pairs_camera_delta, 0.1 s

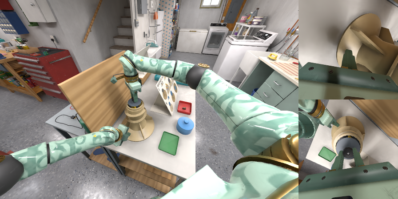R -85 -7 571, 0 75 66, -49 -57 66, 29. L -138 230 658, 29 28 91, 40 -90 15, 0. Base. Head -26 41. Camera 1454, 0 -76 -65

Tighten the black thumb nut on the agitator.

R: position x=-1 y=+0 z=-1 rotation rx=+0.0 ry=+9.4 rz=+8.1 grip=-29 | L: position x=+0 y=+2 z=+1 rotation rx=-0.2 ry=+0.0 rz=+0.0 grip=+1 | base forward=+0 left=+0 turn_left=+0.0
